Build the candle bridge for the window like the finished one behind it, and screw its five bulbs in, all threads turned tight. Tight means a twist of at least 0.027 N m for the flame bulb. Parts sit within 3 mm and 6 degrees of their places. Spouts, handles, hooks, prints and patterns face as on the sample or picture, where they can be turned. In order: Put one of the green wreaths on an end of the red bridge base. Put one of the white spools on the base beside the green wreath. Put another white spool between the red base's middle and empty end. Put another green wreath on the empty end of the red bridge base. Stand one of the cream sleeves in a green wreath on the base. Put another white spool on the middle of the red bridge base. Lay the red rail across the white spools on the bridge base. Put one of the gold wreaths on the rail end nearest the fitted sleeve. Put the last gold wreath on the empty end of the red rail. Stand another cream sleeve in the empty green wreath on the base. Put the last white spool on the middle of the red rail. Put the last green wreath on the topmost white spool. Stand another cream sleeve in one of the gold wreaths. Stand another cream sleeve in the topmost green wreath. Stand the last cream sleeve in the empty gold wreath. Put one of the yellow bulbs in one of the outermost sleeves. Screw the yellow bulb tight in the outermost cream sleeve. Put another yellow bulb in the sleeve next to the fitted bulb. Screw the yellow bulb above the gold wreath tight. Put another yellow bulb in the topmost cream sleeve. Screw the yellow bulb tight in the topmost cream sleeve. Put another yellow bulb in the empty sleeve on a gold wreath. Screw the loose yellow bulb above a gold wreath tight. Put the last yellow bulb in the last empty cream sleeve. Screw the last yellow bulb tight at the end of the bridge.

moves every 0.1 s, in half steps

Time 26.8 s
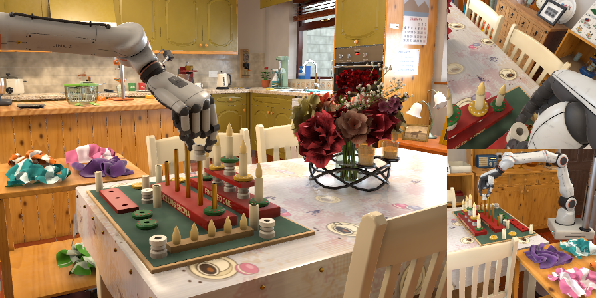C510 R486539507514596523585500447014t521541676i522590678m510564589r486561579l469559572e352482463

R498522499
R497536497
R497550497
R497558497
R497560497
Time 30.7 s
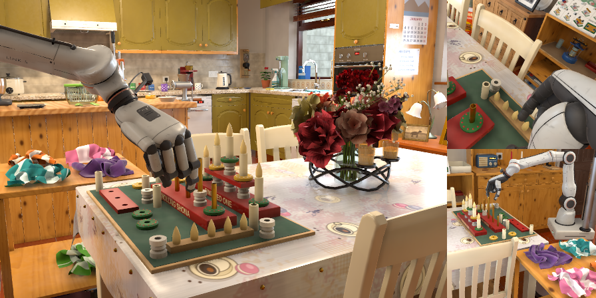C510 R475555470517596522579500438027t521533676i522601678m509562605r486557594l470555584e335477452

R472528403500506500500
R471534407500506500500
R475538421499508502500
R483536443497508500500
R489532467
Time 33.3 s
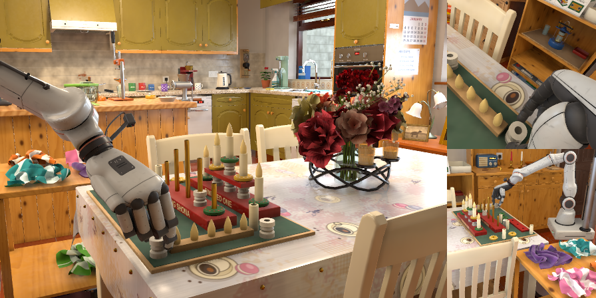C510 R468575446519596521574500433021t521537676i522597678m509562605r486557594l470555584e333477450

Ri500497500m500500499
Rt499498500i499499500m500500501
Rt499502500i499496500
Rm500500501
Rt500503500i500497500
Rt500501500i500498499
Rt501506499i501492498m500500497r500501498l500500498
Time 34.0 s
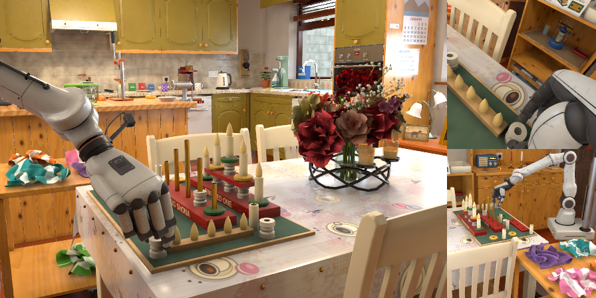C510 R468575446519596521574500433015t521540676i521591678m509561606r486557594l470555584e333477450

Rt501512497i502487496m500499495r500500496l501500496
Rt501514496i502486496r500500496
R499494502t501515496m500500495r500500496l501501496
R499482502m500500495r500500496l501501496
R498468514500498500500r500501496
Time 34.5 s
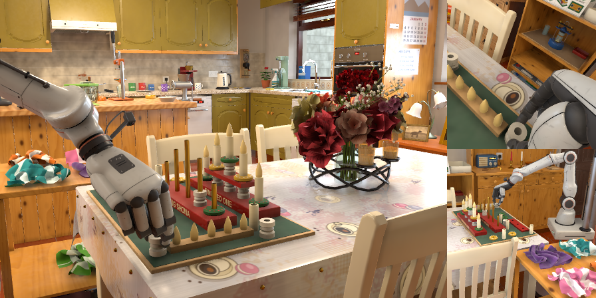C510 R468574446519596521574500433012t521542676i522589677m509561598r486557588l470556579e332477450

R497456537m500500496r500501496l500501497
R496448560500498500500m500500496r500501496l500501497
R496444576
R496444585500496500500m500500496r499501497l500501497
R494450590
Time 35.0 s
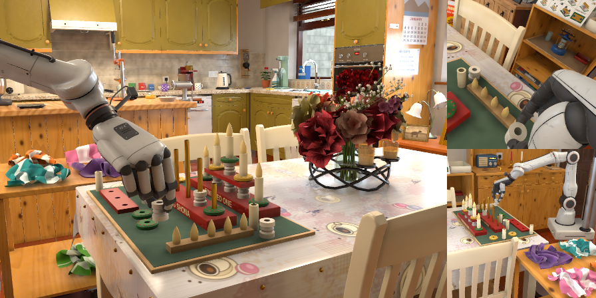C510 R468560463519596520575499434012t521542676i522589677m510561593r486558582l470558574e329476451

R493452591502496501500m500501497r499502498l500501498
R493454591
R493454594502496501500t502514497m499502498r500502498l500501499
R495458593
R496460594502496501500
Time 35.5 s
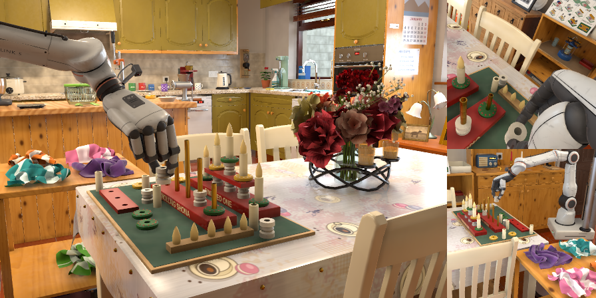C510 R466548488518596521576499436013t522542676i522589677m509563589r486560580l469559572e331477453

R495460595
R492462596502496501500
R494462597
R494464597500496500500
R494468597
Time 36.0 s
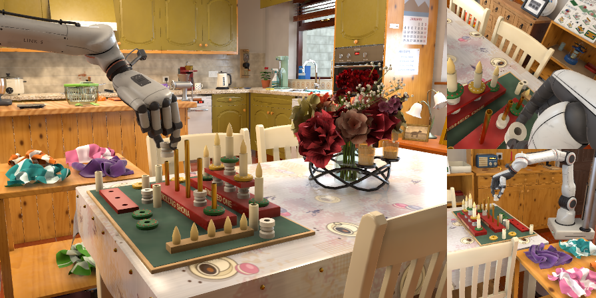C510 R465538515517596520578499437013t522542676i522589677m509563589r486560579l469559572e339478460

R493474591503496500500
R495484580
R496496557503496500500
R497506534
R498506514
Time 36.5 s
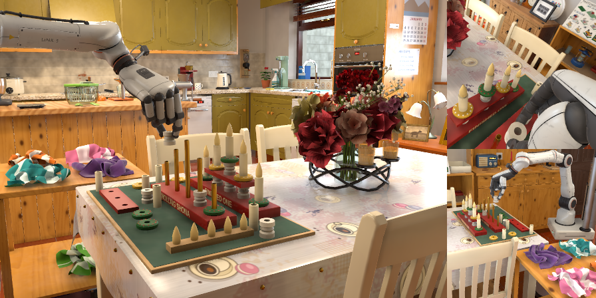C510 R464535534517596521580500439013t522542676i522589677m509563589r486560579l469559572e346481469

hold
R498498499
hold
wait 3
R498498496
hold
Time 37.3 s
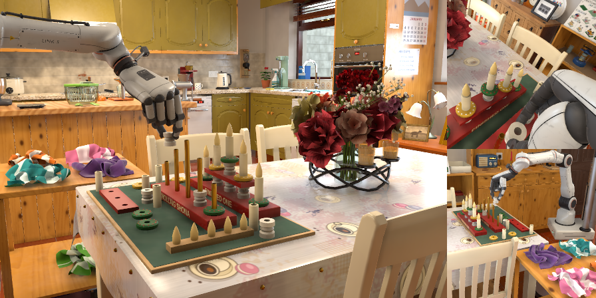C510 R464535535517596522580500440013t522542676i522589677m509563589r486560579l469559572e346481469

hold
hold
R506498505500500503500
R514500514
R517504517500500503500
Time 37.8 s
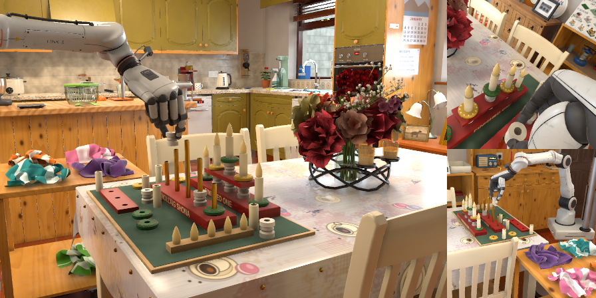C510 R465535536516596522580501440013t522542676i522589677m509563589r486560579l469559572e348482471

R514508514
R509508508502500501500
R503510503
R498510499
R497512497t500514496i502487497r499501500
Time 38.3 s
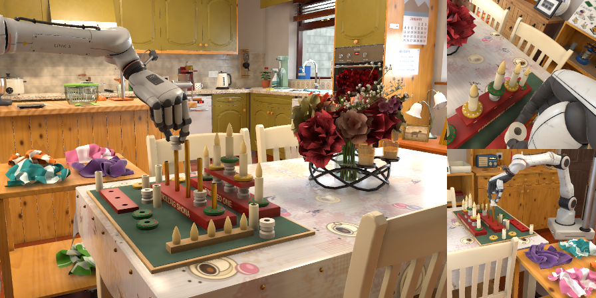C510 R468539539514596522580502440013t522542676i522589677m509563589r486560579l469559572e351483473

R497514497
R498524499
R498538499
R497550497t501511497i502487496
R497556497i502488497
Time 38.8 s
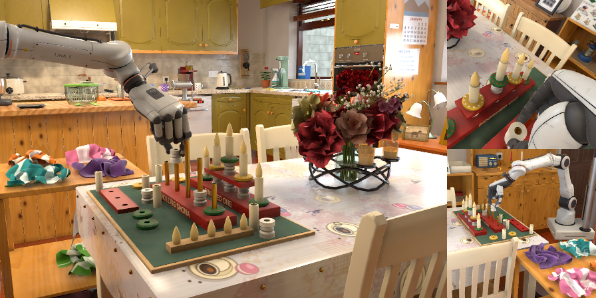C510 R468549539514596523580502440013t521542676i522590678m509563589r485561580l469559572e351483473

R497556497t501510498
R497558497t501511497
R498558496
R498554496
R497546497
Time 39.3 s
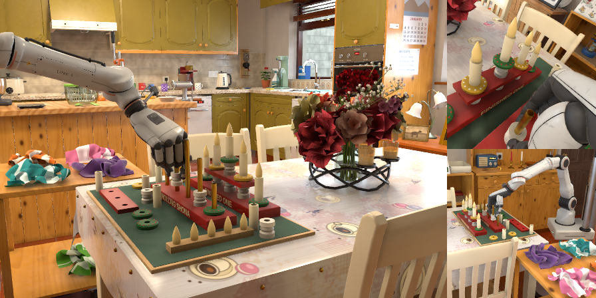C510 R468565539514596523580502440013t521542676i522589678m509563589r485561580l469559572e352484474

R497530497
R498516499
hold
hold
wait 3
Rt501506499i501494499
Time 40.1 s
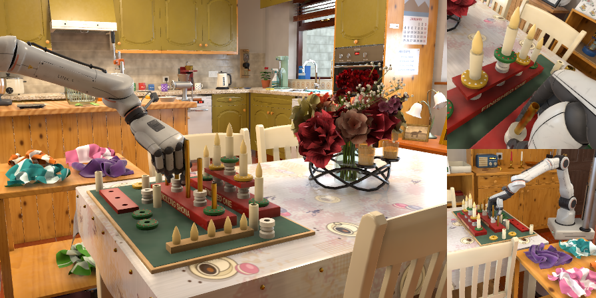C510 R468569539514596523580502440013t521542676i522589678m509563589r485561580l469559572e353484475

Rt500499500i500499500
Ri500501500
Rt500499500i500502500
Rt500499500i500502500
Rt500497500i500503500
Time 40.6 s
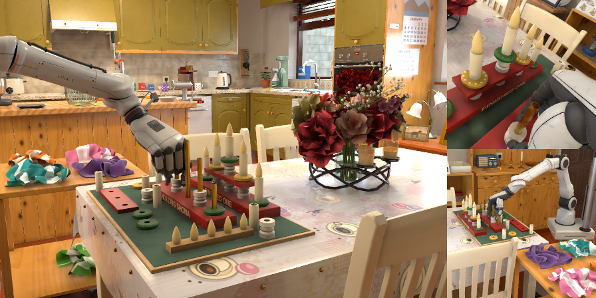C510 R468569539514596523580502440017t521540676i522592678m509563589r485561580l469559572e353485475

Rt500492500i499508500m500499506r500497504l501498505
Rt500494500r501496505
Rm500501510r500498508l501497508
Rm500499509r500499505l500499505
Rm500501506l500500504
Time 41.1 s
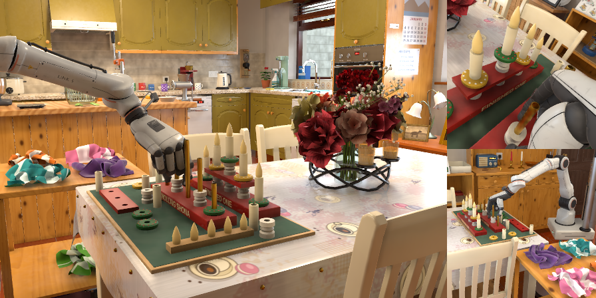C510 R468569539514596523580502440027t521533676i521600679m509563599r486557588l469556580e353485475

Rm500500503r500500503l501500502
R498490496m500500503r500501504l501500502
R500478497m500500503r500500503l501500502
R498458499m500500503r500500503l500500502
R498434499m500500502l500499502
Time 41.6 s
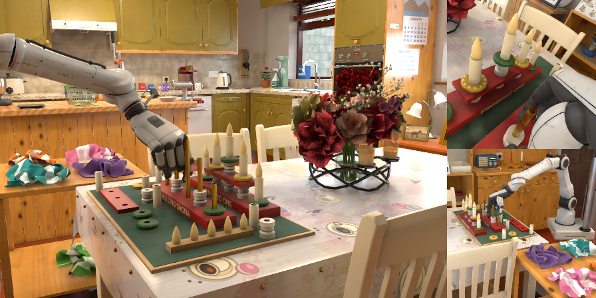C510 R468565539514596523580502440027t521533676i521600679m509562604r486557592l469556583e352484474

R498414499
R498402499r500500501l501499501
R498402493
R497406485500498500500
R494420466
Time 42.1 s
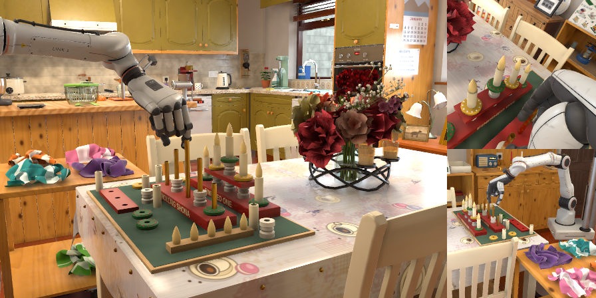C510 R467540537514596523580502440027t521533676i521600679m509562605r486557594l470555585e350483472

R489440448500496500500
R484466429
R482488414500496497500
R478510405
R477526404500498500500
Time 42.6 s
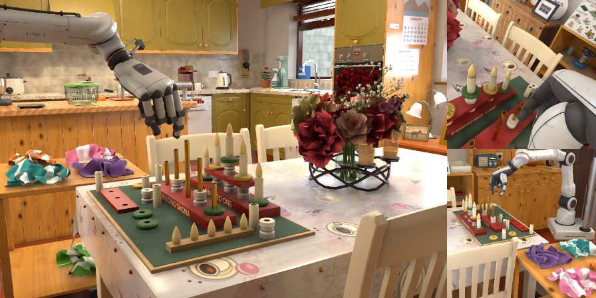C510 R463533518515596523582501443027t521533676i521600679m509562605r486557594l470555585e338478460

R480540409500496500500
R482552414
R481560421498498499500
R483568425
R485576435498498499500
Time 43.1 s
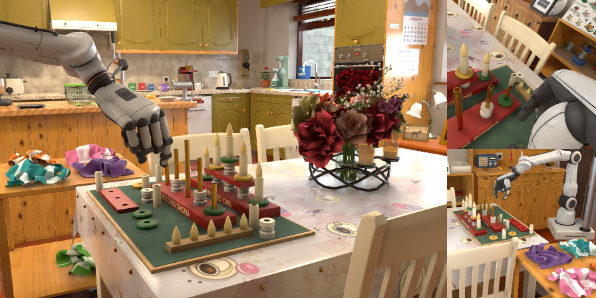C510 R458546497515596524584501445027t521533676i521600679m509562605r486557594l470555585e325476451

R487584444
R489584457
R492574472498500499500
R495558485498498499500
R498538493
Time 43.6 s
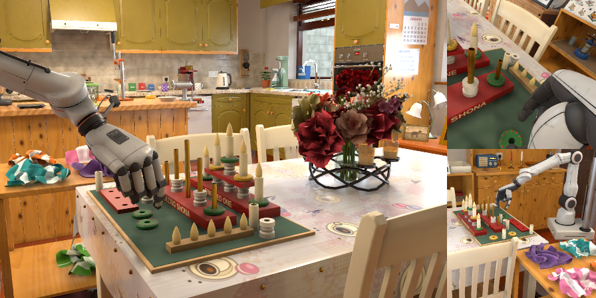C510 R456569485515596524585500447027t521533676i521600679m509562605r486557594l470555585e324476450

R500520497
R498508499
hold
hold
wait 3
R500500500
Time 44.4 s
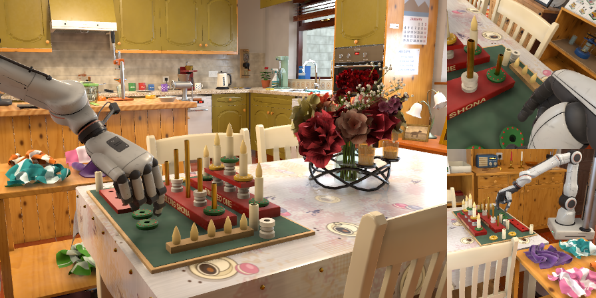C510 R456572485515596523585500447027t521533676i521600679m509562605r486557594l470555585e325476450

hold
hold
hold
Rt500494500i500505499
Rt500490500i500510499
Ri500509500
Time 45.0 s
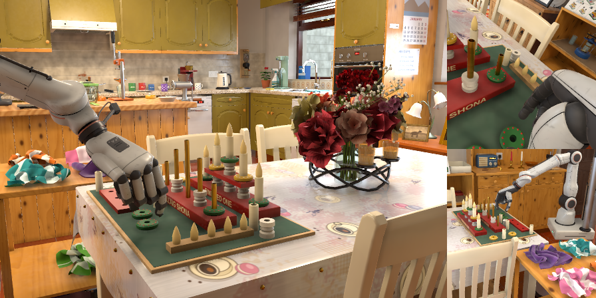C510 R456572485515596523585500447037t521526676i522607678m509562605r486557594l470555585e325476450

hold
hold
hold
R500504500
R500512500
R500522500
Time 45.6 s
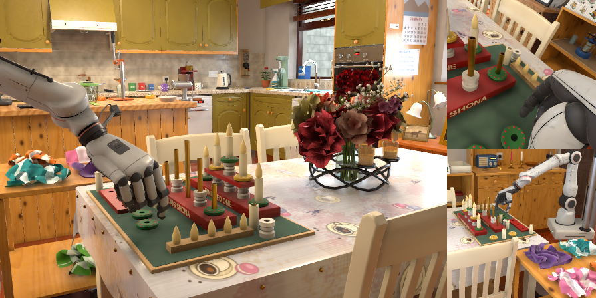C510 R456574485515596523585500447042t521523676i521610678m509562605r486557594l470555585e326476451

R498530499
R498528499
R498520499
R498512499
hold
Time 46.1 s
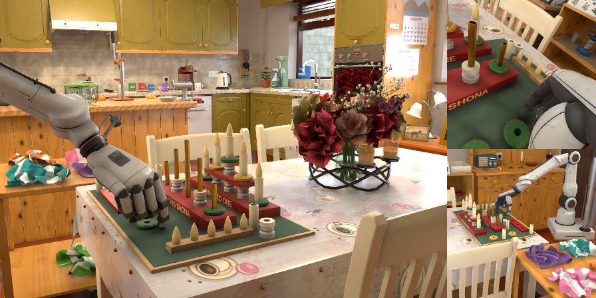C510 R456580485515596523585500447042t521523676i521610678m509562605r486557594l470555585e328476452

hold
Rt500504501i500497500
Rt500509501i500491500
Rt500513501i500488500
Rt500513500i500488500
Rt500506499i500495499m500500499r500500499l500500499
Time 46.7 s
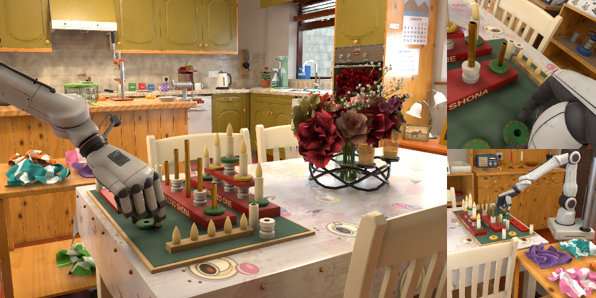C510 R456580486515596524585500447026t522533678i522599679m509562605r486557594l470555585e328476451

Rt500510498i500491498m500500496r500500496l500500497
Rt500513497i501489497m500499495l501501496
R500498497m500500495r500500496l501501496
R500492497t501513497i502489498m500500495r500500496l501501496
R500482500500502500500m500500496r500500496
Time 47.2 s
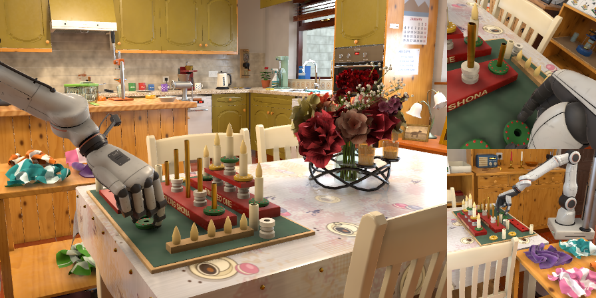C510 R456579485515596523585500447025t521534677i522598678m509562599r486557588l470556580e328476451

R499470504500506500500m500500496r500501496l501501497
R497450519500514500500m500500496r500501496l500501497
R497434537500522500500
R495430559499528502500m500500496r500501496l500501497
R493434573499530502500
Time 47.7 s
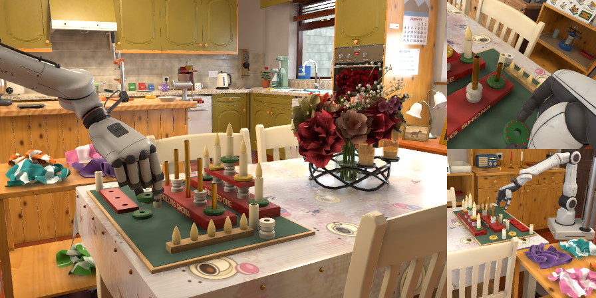C510 R455566493518596521575500434024t521535677i522599678m509562593r486558583l470558575e328476452

R491438584499532502500m500501497r499501497l500501497
R492446590499532502500
R492452596500532500500m500502498r499502498l500501499
R491458597500532500500
R489462599500534500500
